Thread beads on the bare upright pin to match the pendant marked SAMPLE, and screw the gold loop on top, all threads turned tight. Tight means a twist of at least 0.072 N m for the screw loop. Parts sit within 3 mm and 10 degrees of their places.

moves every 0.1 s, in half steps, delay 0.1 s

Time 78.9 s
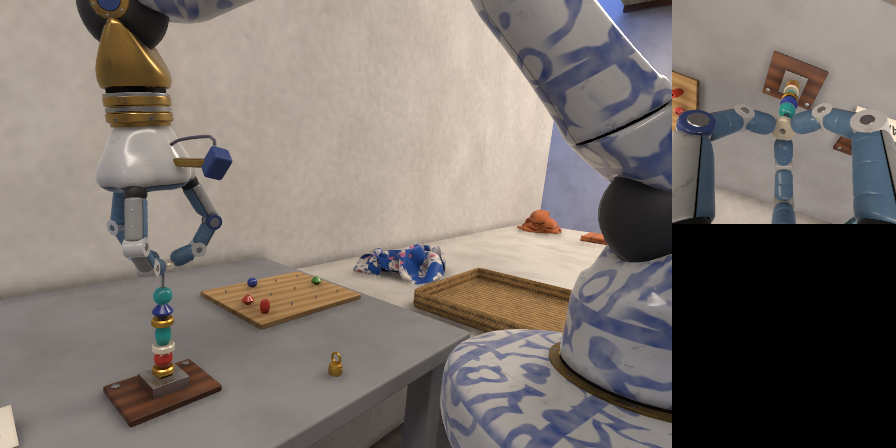C509 R459538357510599510419514443017t500483631i515507631m486507631e529446355

R500524500
hold
hold
hold
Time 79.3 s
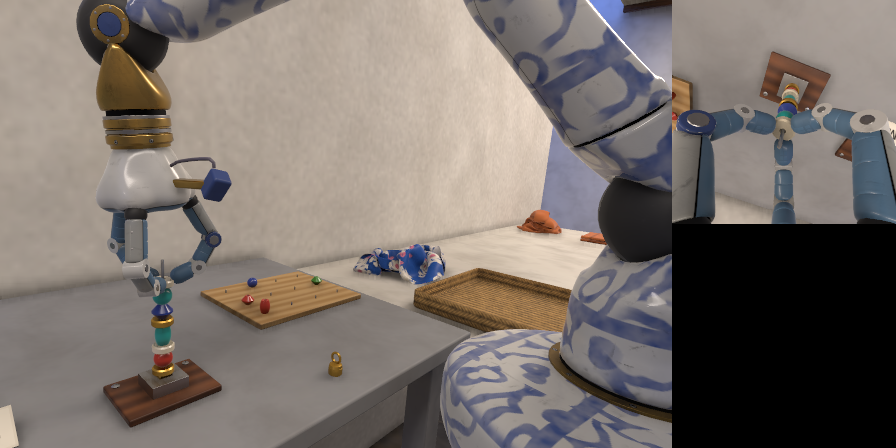C509 R459540357510599510419514444017t500483631i515507631m486507631e528446355

Rt500504498i495497498m504497498
Rt500500501i499500500m501500500
Rt500499500i501500500m499501500
Rt500498499i501501499
Rt500497499i502501499m498501499
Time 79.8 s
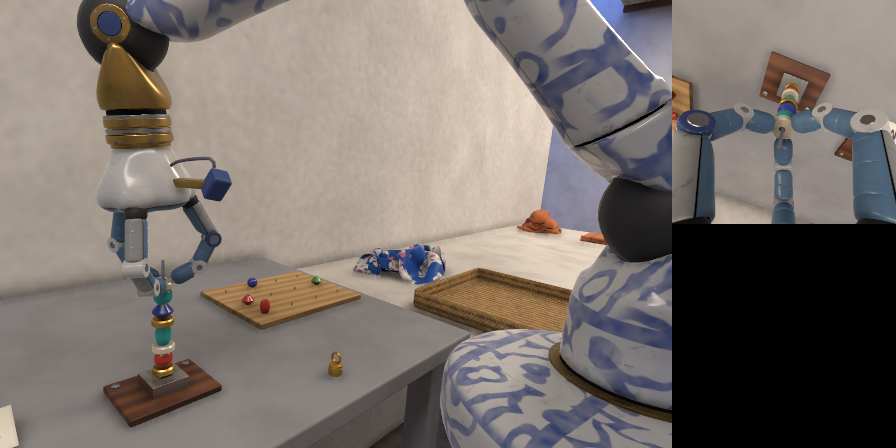C509 R459540357510599510419514443019t500482632i516508632m485508631e528446355

Rt500497500i502502500m497502500
hold
Ri502502501m497502501
R500486500t500499501
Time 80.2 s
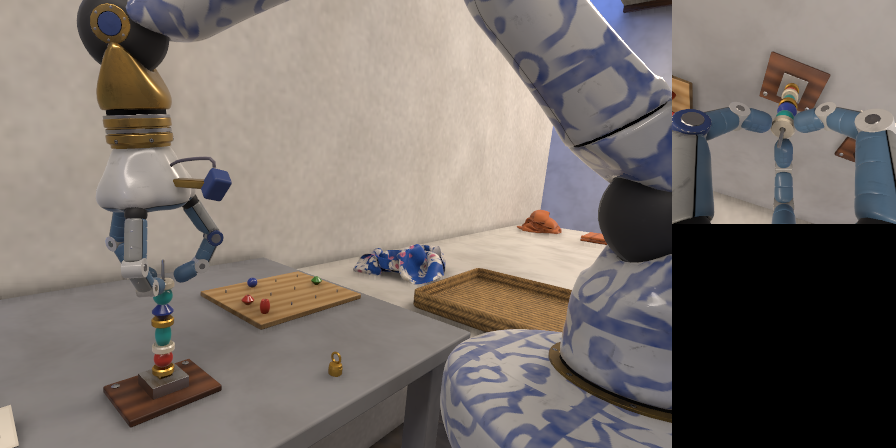C509 R459540357510599510419514443025t500479631i517509631m483510631e528446355

R500462500m498501501
R504444515t500499501i501501501m499501501
R509436537500498500500
R511452563498494501500
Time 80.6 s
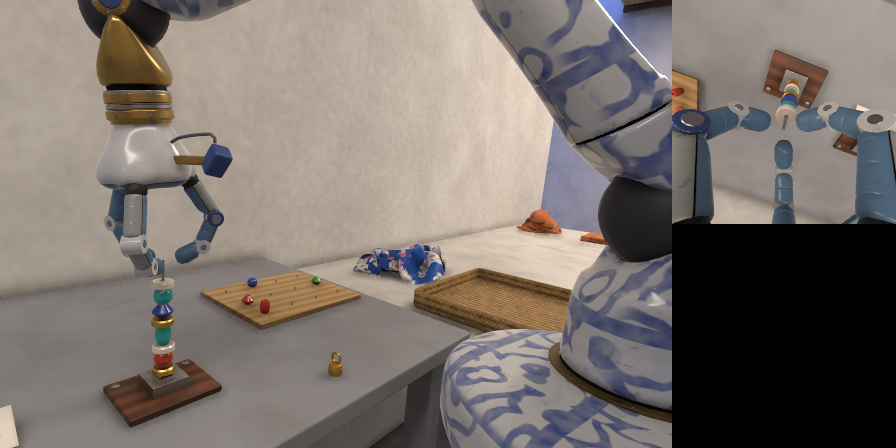C509 R460529361510599510419514443028t500478632i519511632m481511632e532443356

R514482586497490502500
R517510596496488501500
R517528596495488504500
R516540592495488504500
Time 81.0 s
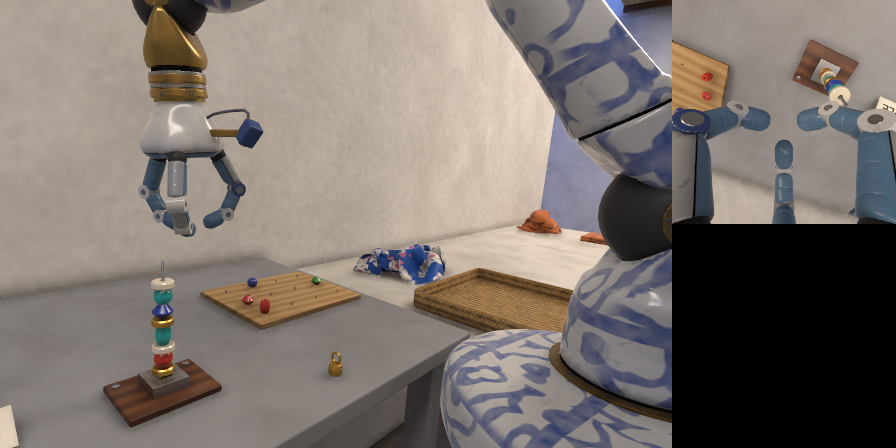C509 R463530380507600507424510436028t500477633i519511632m481511632e536442364

R516546587497488502500
R516552587497488502500
R516552587495488504500
R516550587497488505500
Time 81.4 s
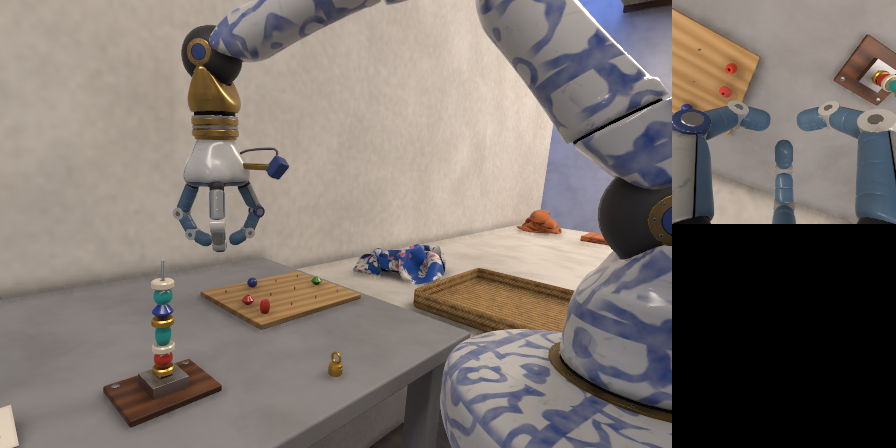C509 R466540397505600504429507430028t500477633i519511632m481511632e535446374

R514550586497488505500
R514554578498488504500
R513558571498488504500
R510554551498490504500
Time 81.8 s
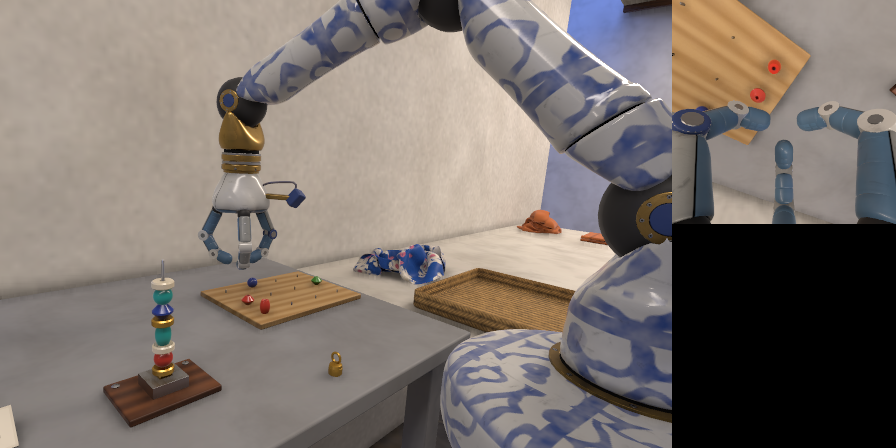C509 R469552415502600501436502423028t500477633i519511632m481511632e535452385

R506544526498494504500
R502530509498496501500
hold
R500502500
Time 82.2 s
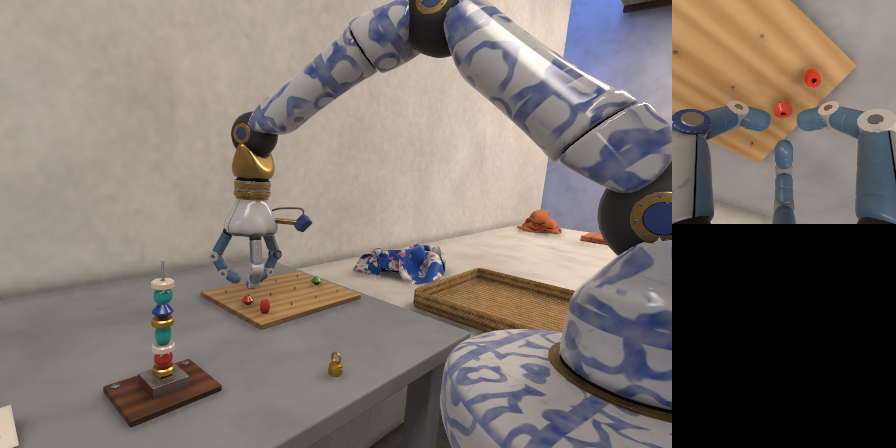C509 R470560420500600499440500420028t500477633i519511632m481511632e534456389

hold
hold
R500516500
R500532500
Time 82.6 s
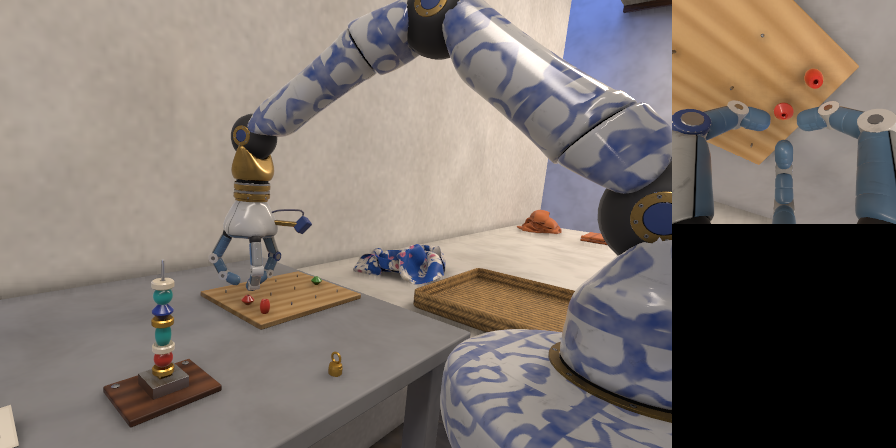C509 R470563420500600500440500420028t500477633i519511632m481511632e533457389

R500534500
R500528500
R502520499
R500512500
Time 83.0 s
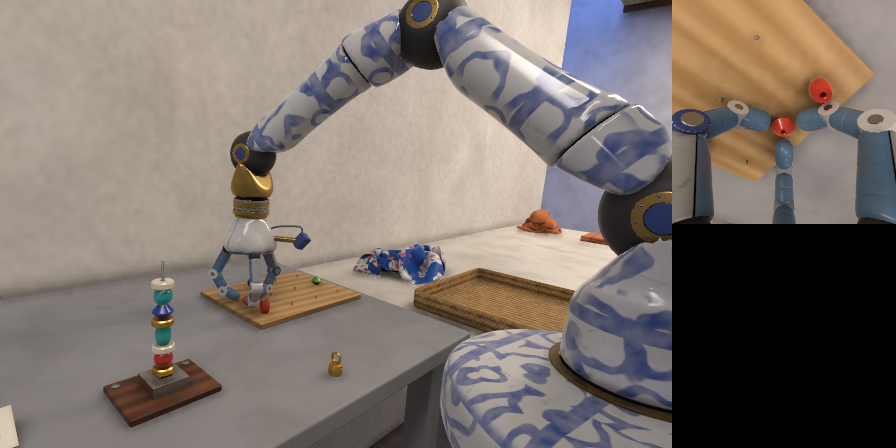C509 R470568420500600500440500420028t500477633i519511632m481511632e531459391

hold
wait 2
Rt500506500i496498500m504498500
hold
Ri496498500m504498500
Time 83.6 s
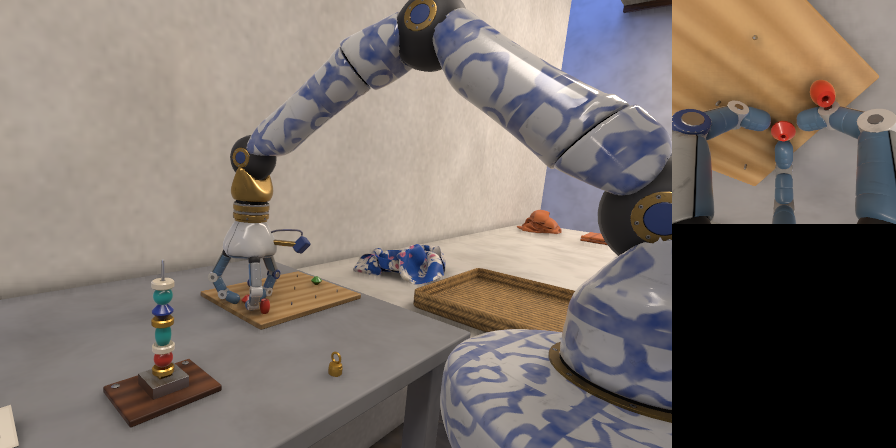C509 R470569420500600500440500420024t500480633i518510633m482510633e531460391

Rt500504500i496498500m504497500
Rt500499500i499500500m501499500
Rt500501498i497498497m503498497
Rt500503497i494497496m506497496
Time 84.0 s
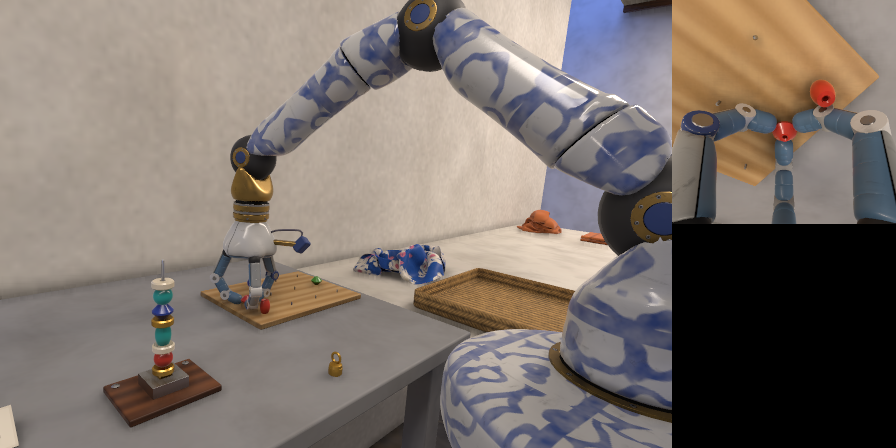C509 R470568420500600500440500420019t500483633i515509633m484509633e531460391

Rt500505497i493496495m507497495
R500492500
R500476500
R500452497500502500500t500503498m506497497
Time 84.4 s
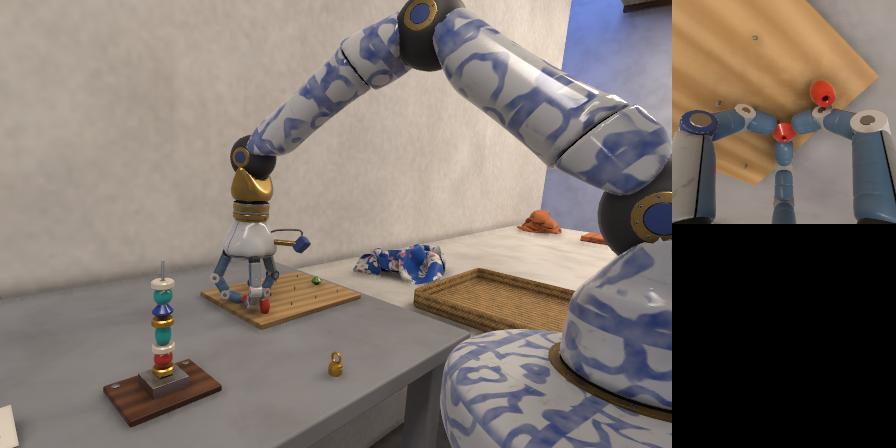C509 R470567420500600500440500420017t500484632i515508632m485508632e532459390

R501430492500508500500
R498422471500512500500
R491428443500512500500
R486436424500510500500
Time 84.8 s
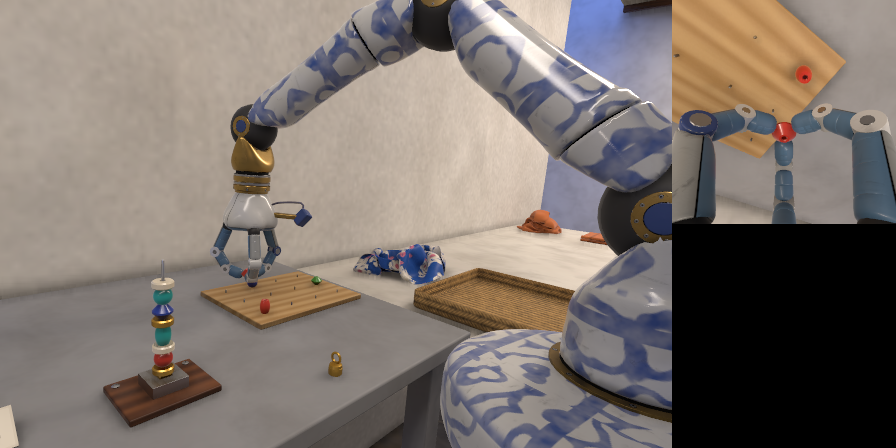C509 R469551414500600500434500425017t500484631i515508632m485508632e536450384

R486444414499510498500
R485448410499512498500
R485448410499512498500
R485448410499512498500
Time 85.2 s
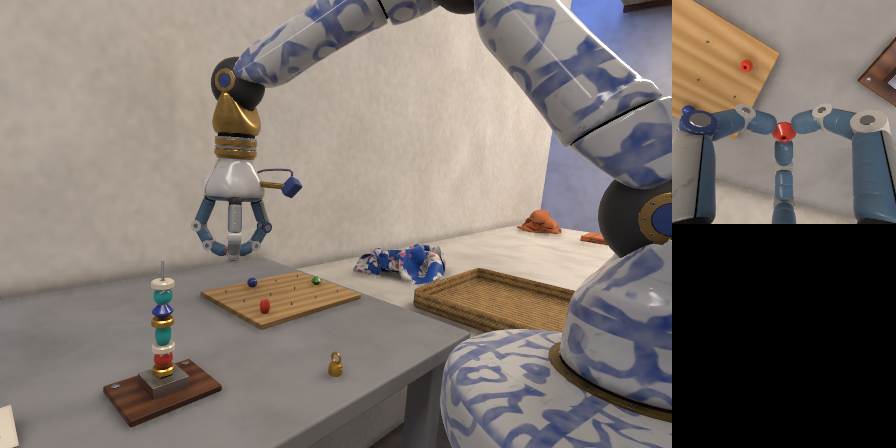C509 R466539394500600500428500431017t500484631i515508632m485508632e538443373

R485450410497512500500
R485456407498512501500
R485464404500512500500
R483476404499510498500
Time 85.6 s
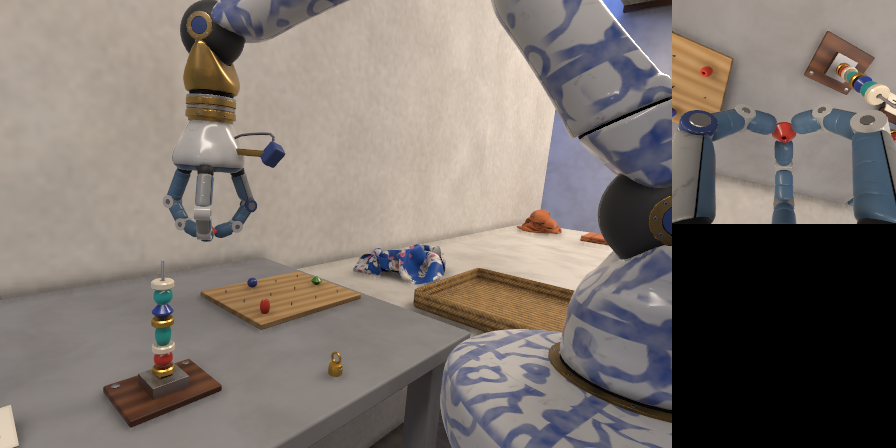C509 R462529374500600501421500438017t500484631i515508632m485508632e539440364

R484490408499510498500
R486500427497508500500e488502469
R493508452
R496510475500502500500
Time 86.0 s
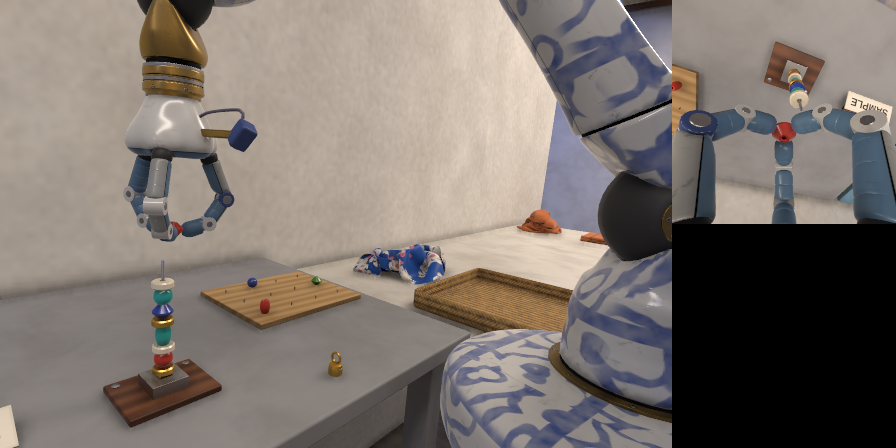C509 R459528359500600500418500443017t500484631i515508632m485508632e537440357

R498506491
hold
hold
hold
R501510502
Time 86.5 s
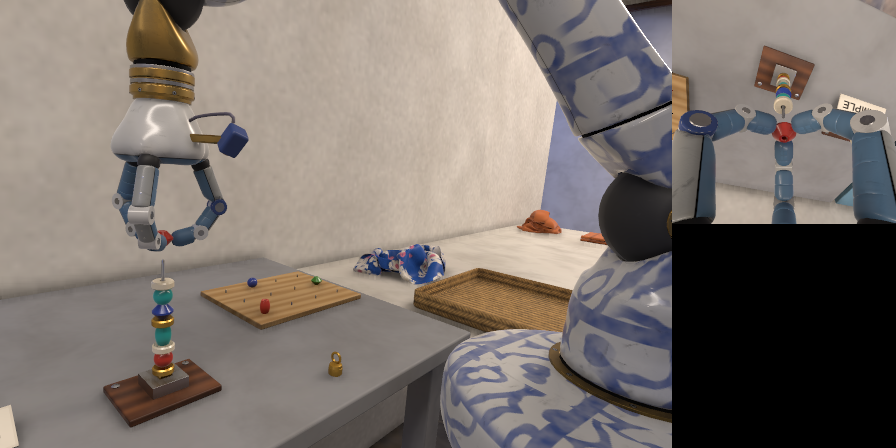C509 R459529357500600500418500443017t500484631i515508632m485508632e537440357

R501520502
R501520502
R500516500
R500518500
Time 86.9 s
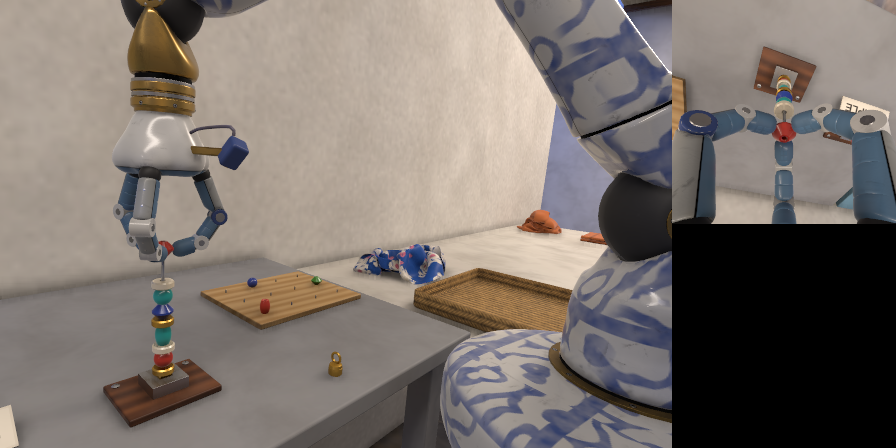C509 R459533357500600500418500443017t500484631i515508632m485508632e535441357

R500520500
R500522500
R500520500
R500512500
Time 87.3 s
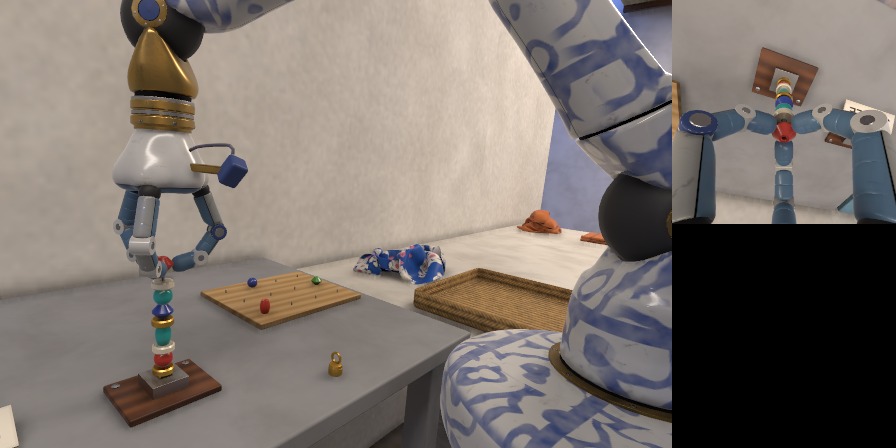C509 R459538357500600500418500443017t500484631i515508632m485508632e534442358

hold
hold
hold
Rt500502499i497498498m503498498
Rt500500501i499500500m501500500
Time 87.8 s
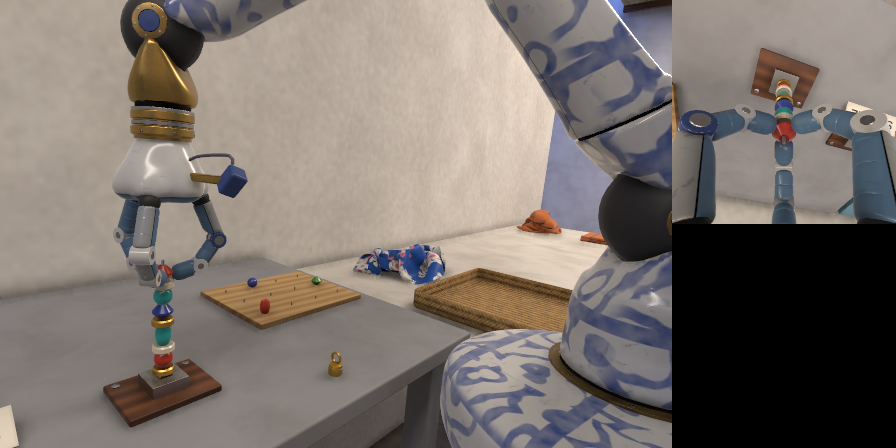C509 R459539357500600500418500443017t500483631i515508632m485508632e534442358

Rt500499500i501501500m499501500
Rt500498500i501501500m499501500
Rt500498499i502501499m498501499
Rt500497500i502501500m498501500
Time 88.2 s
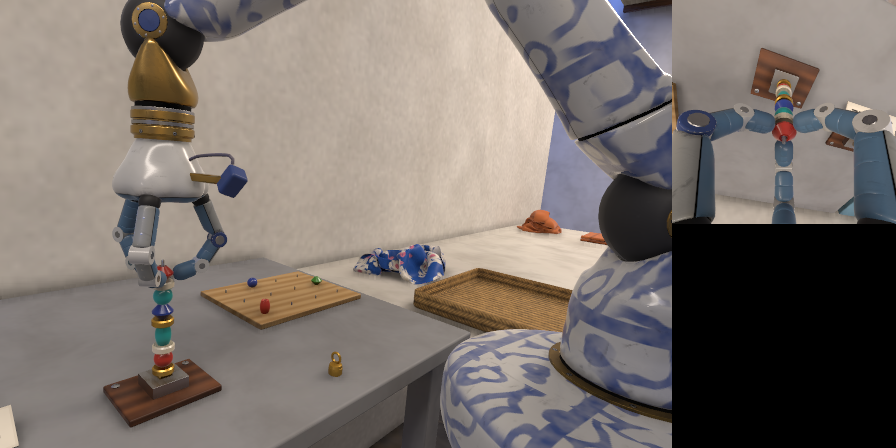C509 R459539357500600500418500443022t500481632i517509632m483509632e534442358

Rt500498500i502501500m498501500
Rt500498500
R501492502i501501501
R501480502t500499501
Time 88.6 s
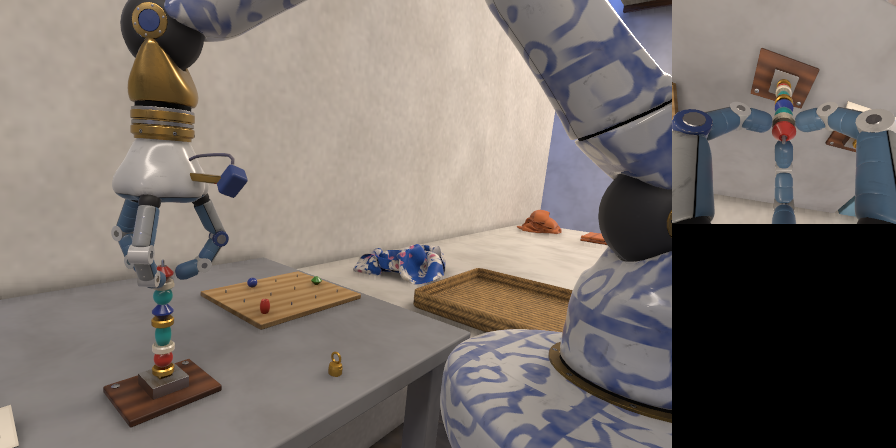C509 R459538357500600500418500443026t500479632i518510632m482510632e534442358

R503470500m499501501
R507462502i501501500
R519460505500494500500
R536466510500486500500
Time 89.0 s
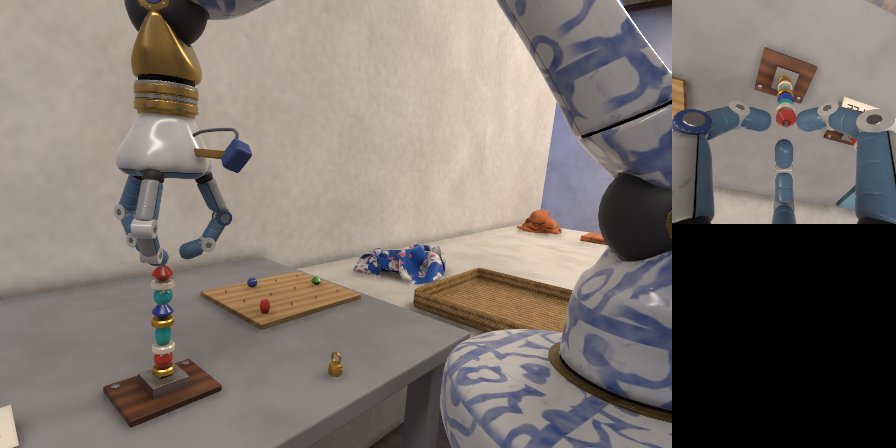C509 R461530358500600500419500442027t500478633i519511633m481511633e538439357

R550480514500476500500
R555494518500470500500
R556506516500466497500
R555512515500464497500
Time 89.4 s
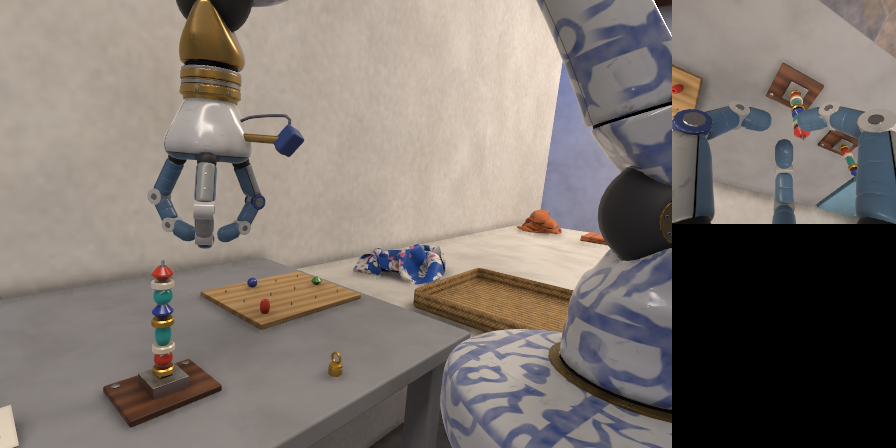C509 R473528361500600500433500426028t500478633i519511632m481511633e548434358

R552520515502464499500
R551526516500464500500
R550530514500464500500
R547532514502464499500
